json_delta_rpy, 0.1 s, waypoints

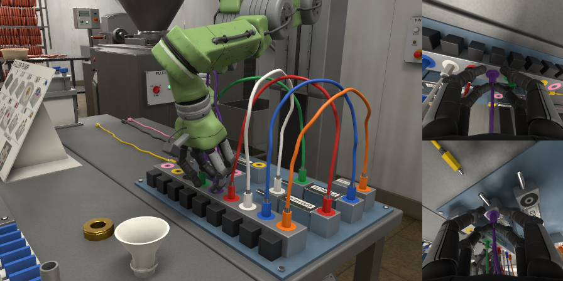R 447 206 80, 14 33 -93, -92 39 0, 22, tips 18 -19 147, 18 19 146, -18 11 146, -18 -8 146. L 544 405 80, -30 -13 -94, 37 -93 1, 23, tips 18 20 147, 18 -19 146, -18 -9 146, -18 10 146. Base. Camera 894 965 355, -51 -81 -29, -85 53 0

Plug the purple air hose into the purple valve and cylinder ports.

{"right": {"position": {"x": -0.6, "y": -0.2, "z": 1.1}, "rotation": {"roll": -1.0, "pitch": 0.6, "yaw": 0.0}, "grip": 0.17, "thumb": {"thumb_x": 0.0, "thumb_y": -0.1, "thumb_z": 0.0}, "index": {"index_x": 0.0, "index_y": 0.1, "index_z": 0.0}, "middle": {"middle_x": 0.0, "middle_y": -54.7, "middle_z": -51.8}, "ring": {"ring_x": 0.0, "ring_y": 53.1, "ring_z": -51.8}}, "left": {"position": {"x": 0.3, "y": 0.3, "z": 1.3}, "rotation": {"roll": -0.1, "pitch": 0.0, "yaw": 0.1}, "thumb": {"thumb_x": 0.0, "thumb_y": 0.1, "thumb_z": 0.0}, "index": {"index_x": 0.0, "index_y": 0.7, "index_z": -0.1}, "middle": {"middle_x": 0.0, "middle_y": 51.9, "middle_z": -49.9}, "ring": {"ring_x": 0.0, "ring_y": -51.9, "ring_z": -49.9}}, "base": {"forward": 0.0, "left": 0.1, "turn_left": 0.0}}
